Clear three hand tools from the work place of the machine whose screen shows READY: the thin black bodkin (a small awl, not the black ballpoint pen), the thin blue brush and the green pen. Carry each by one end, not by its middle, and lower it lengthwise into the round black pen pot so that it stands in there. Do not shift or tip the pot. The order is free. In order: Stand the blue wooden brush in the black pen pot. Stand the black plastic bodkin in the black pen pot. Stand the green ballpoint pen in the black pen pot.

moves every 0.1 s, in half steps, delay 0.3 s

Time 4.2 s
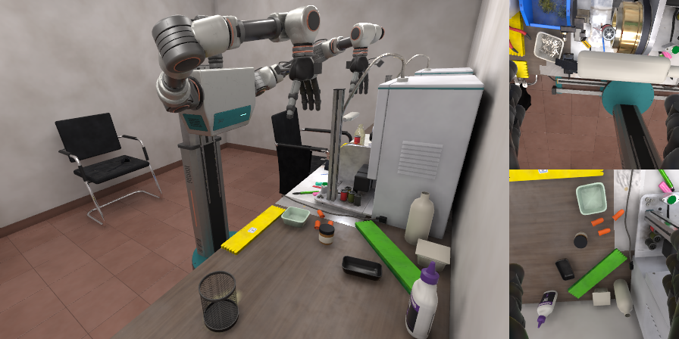C521 R535531451500600500558500582126t500425645i523574647m500574647r477574647e456485420 L612532547500600500442500418126t500576645i523426647m500426647r477426647e584487624

hold
Li500498499r500498499
Li500490495r500490495
Li500486493r500486493
Li500480489r500480489
Li500485491r500485491
Li500487491r500487491
Li500491493r500491493
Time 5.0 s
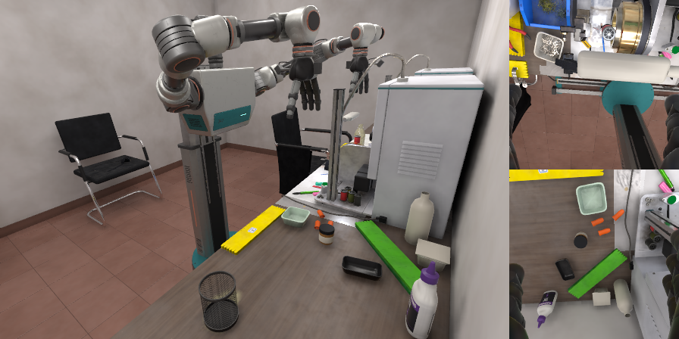C521 R535531451500600500558500582126t500425645i523574647m500574647r477574647e456485420 L612532547500600500442500418126t500576645i523415641m500426647r477415641e584487624

hold
Lt500499500m500501500
R485500495 L491500508t500494500m500506500
R465500488 L474500518t500488500m500512500
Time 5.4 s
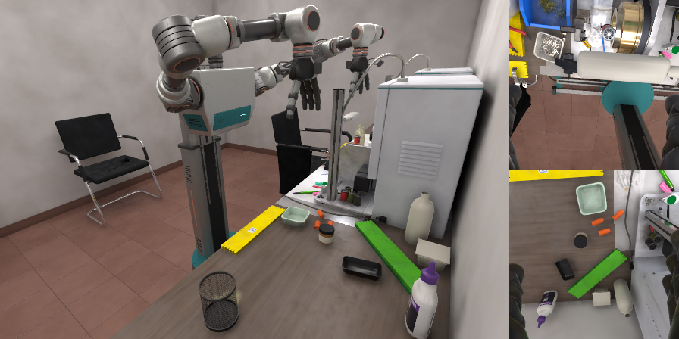C521 R535531451500600500558500582126t500425645i523574647m500574647r477574647e456485420 L612531547500600500442500418126t500576645i523398630m500426647r477398630e584487624

R436498476 L450498533t500489500m500511500
R407498467 L430498548t500490500m500511500
R386500460 L415498559t500493500m500511500
R379500456e381520476 L406500567t500494500m500511500e474510576
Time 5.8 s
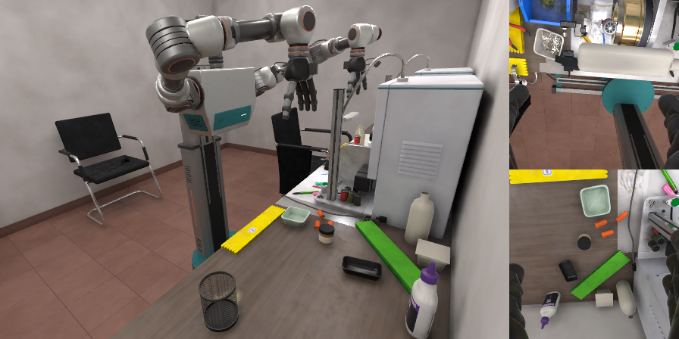C521 R528532448500600500558500582126t500425645i523574647m500574647r477574647e448487417 L607532551500600500442500418111t500566645i523398630m500437647r477398630e583488629

R378500455e376522485 L410500565t500494499m500511499
R376500457 L419500560t500493499m500511497
R378500455 L437500546t500492499m500512492
R378500455 L458500530t500492500m500513486
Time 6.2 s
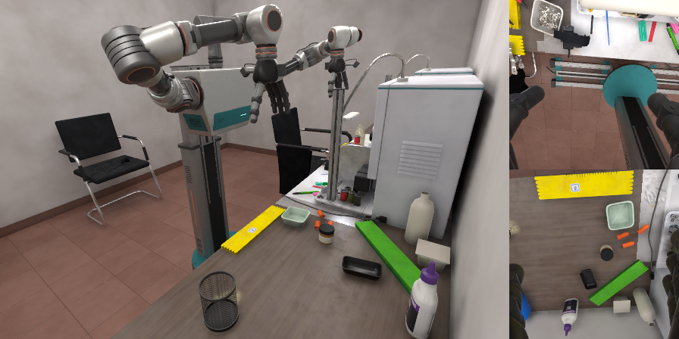C521 R502531439501600500558499582126t500425645i523574647m500574647r477574647e423492411 L588531564501600499442500418090t500558646i523398630m500450647r477398630e578490645

R379500454 L477500517t500491499m500512487
R379500454 Lt500491496m500511492
R405500466 Lt500490492m500510497
R448500481 L500500500t500491489m500510499
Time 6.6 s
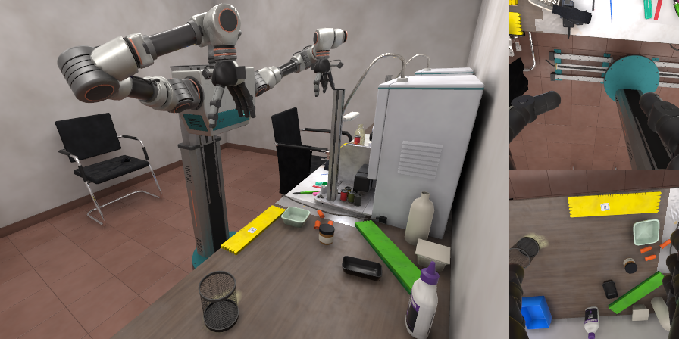C521 R475531429501600500558499582126t500425645i523574647m500574647r477574647e396503412 L578531571501600500442500418064t500549645i523398630m500467634r477398630e576493652

R478500492 Lt500489487m500505499
R487500494 Lt500490491m500505500
R485500493 Lt500491495m500505500
R482500493 Lt500493498
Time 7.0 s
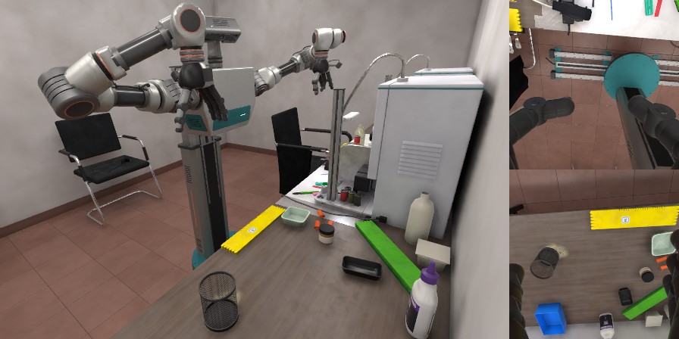C521 R461532424501600500558499582126t500425645i523574647m500574647r477574647e384510416 L577531572500600500442500418040t500536634i523398630m500478631r477398630e576493652

R482500493 Lt500494500
R484500494 Lt500493501
R485498495
R484498494e485500508 Lt500496500e500500500
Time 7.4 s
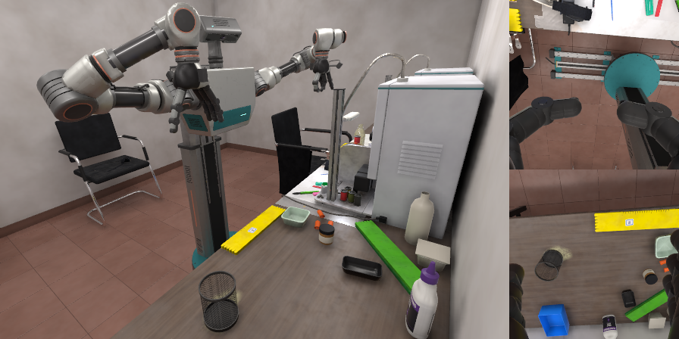C521 R458532423500600500558500582126t500425645i523574647m500574647r477574647e381512417 L577531572500600500442500418026t500527628i523398630m500483631r477398630e576493652

R482500493e482498511 Lt500496500
R484500494e484502510 Lt500500499i500499499m500503499r500499499
R487502497e488500508 Lt500497498i500502501m500507497r500502501e498498499
R493500496e492498506 Lt500499499i500499499m500501499r500499499
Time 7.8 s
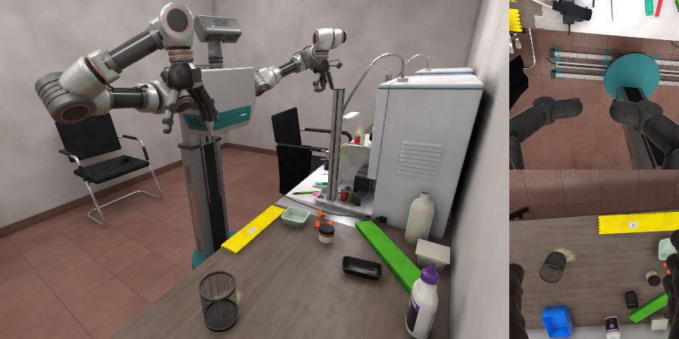C521 R455531422500600500558500582126t500425645i523574647m500574647r477574647e379512418 L578532572500600500442500418021t500522629i523398630m500483630r477398630e576493652

R495498496e495500503 Lt500498500i500497497m500497501r500497497
Re495498503 Lt500499501i500497498m500496502r500497498
Li500496496r500496496
Li500497497r500497497
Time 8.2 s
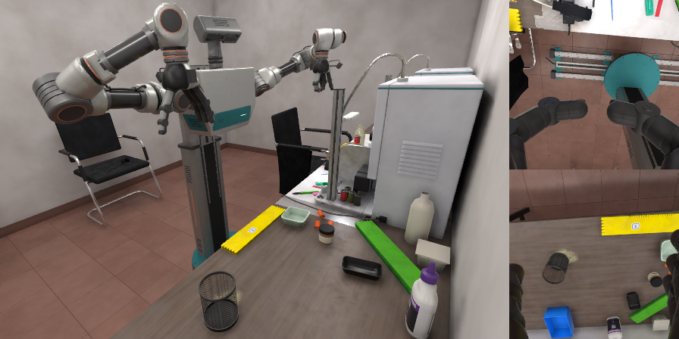C521 R452531421500600500558500582126t500425645i523574647m500574647r477574647e376512420 L577532572500600500442500418016t500520628i523401632m500486629r477401632e575493652

Li500498498r500498498
R500500500
B500497500
B500489502
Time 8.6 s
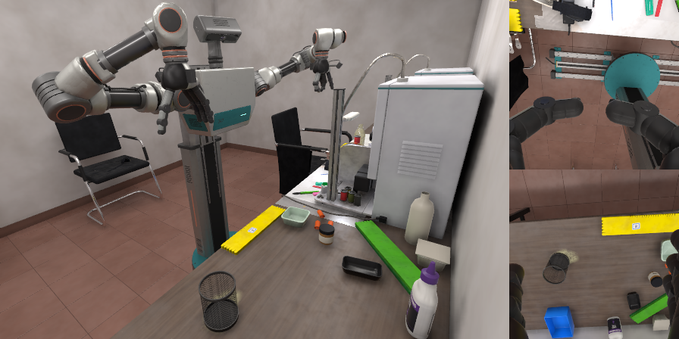C521 R452532421500600500558500582126t500425645i523574647m500574647r477574647e376512420 L577531572500600500442500418018t500519629i523397629m500483631r477397629e575493652

B500477504
B500466505
B499456506
B499448508
B499441509
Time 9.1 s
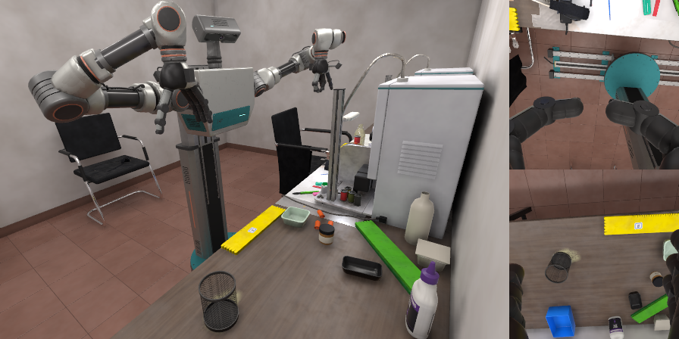C521 R450531416500600500557501582126t500425645i523574647m500574647r477574647e372512412 L574532568500600500443499418018t500519629i523397629m500483631r477397629e569493646

B498437510
B498435510
B498435510
B497436510
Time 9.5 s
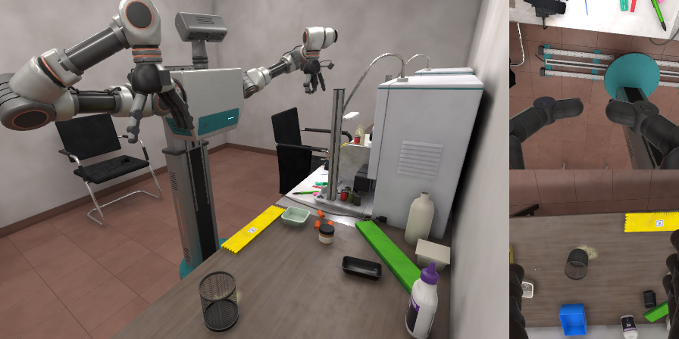C521 R441531400500600500555500583126t500425645i523574647m500574647r477574647e364512397 L562531554500600500445500417018t500519629i523397629m500483631r477397629e557493634

B497440510
B497446508
B496454507
L503502503 B497463506
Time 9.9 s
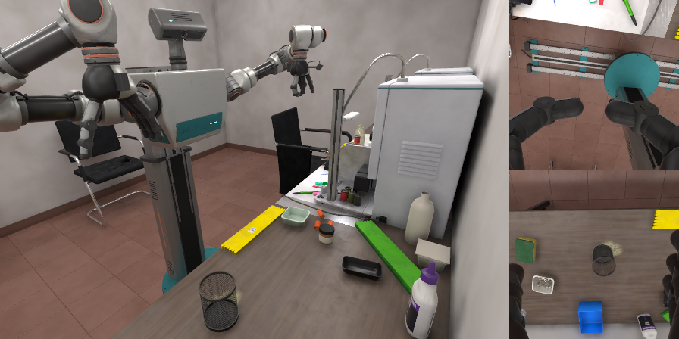C521 R428532376500600500553500585126t500425645i523574647m500574647r477574647e352512371 L545531534500600500447500415018t500519629i523397629m500483631r477397629e538493615

B498473504
B499485502
B500495501
hold
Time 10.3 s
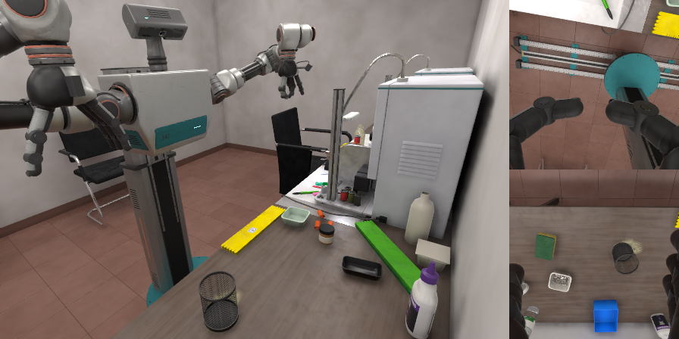C521 R418532358500600500551500586126t500425645i523574647m500574647r477574647e342512351 L531531519500600500449500414018t500519629i523397629m500483631r477397629e522493599

hold
hold
hold
hold
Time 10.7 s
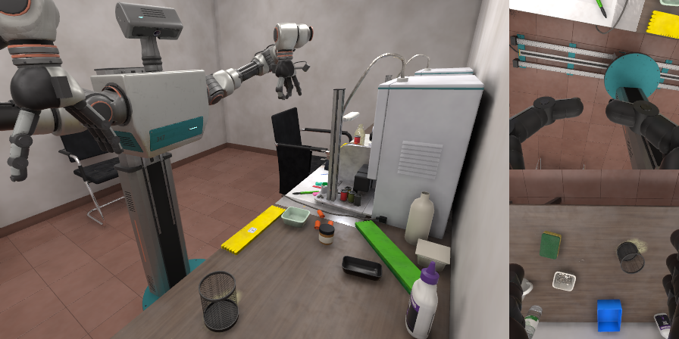C521 R418531357500600500551500586126t500425645i523574647m500574647r477574647e342512350 L530532518500600500450500414018t500519629i523397629m500483631r477397629e521493598

hold
hold
hold
hold
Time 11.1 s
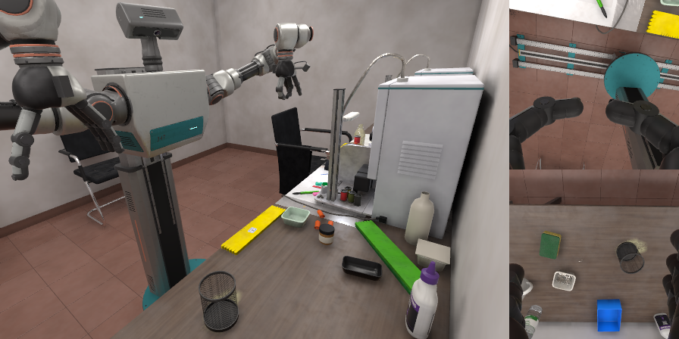C521 R418532356500600500551500586126t500425645i523574647m500574647r477574647e342512349 L530531517500600500449500414018t500519629i523397629m500483631r477397629e521493598

E504499
E524496
E553491
E577488
